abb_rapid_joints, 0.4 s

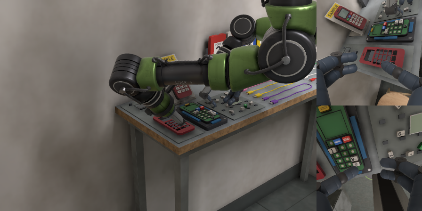R joints -34 -7 94 32 -61 126, 367 36 40, -1 0 -100, -18 -98 0, 36, tips 0 -27 130, 12 26 131, -12 26 131. L joints 33 -11 94 32 -110 -45, 396 221 84, 55 -66 -52, -80 -24 -54, 40, tips 0 29 130, 12 -28 131, -12 -28 131. Torso joints 775. Base. Camera -349 811 534, 72 -54 -42, -61 -79 -3
T_ROB_R: MoveAbsJ [-34.2,-6.9,94.5,31.7,-61.3,125.6], vmax, fine, tool0;
T_ROB_R: g_MoveTo 36.3;
T_ROB_R: Set_thumb [0.0,-27.1,130.0];
T_ROB_R: Set_index [11.5,26.4,130.8];
T_ROB_R: Set_middle [-11.5,26.2,130.7];
T_ROB_L: MoveAbsJ [33.2,-11.2,94.1,32.0,-110.3,-45.3], vmax, fine, tool0;
T_ROB_L: g_MoveTo 40.3;
T_ROB_L: Set_thumb [0.0,29.4,129.9];
T_ROB_L: Set_index [11.5,-28.3,130.8];
T_ROB_L: Set_middle [-11.5,-27.8,130.8];
Set_torso [775.0];
Set_base [0.0,0.0,0.0];

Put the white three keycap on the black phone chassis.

T_ROB_R: MoveAbsJ [-19.7,5.6,80.1,41.1,-89.7,93.8], vmax, fine, tool0;
T_ROB_R: g_MoveTo 12.7;
T_ROB_R: Set_thumb [0.0,-15.2,130.0];
T_ROB_R: Set_index [11.5,15.0,130.9];
T_ROB_R: Set_middle [-11.5,14.9,130.9];
T_ROB_L: Set_thumb [0.0,29.7,130.0];
T_ROB_L: Set_index [11.5,-28.4,130.8];
T_ROB_L: Set_middle [-11.5,-27.6,131.1];
Set_base [0.1,-0.1,0.0];
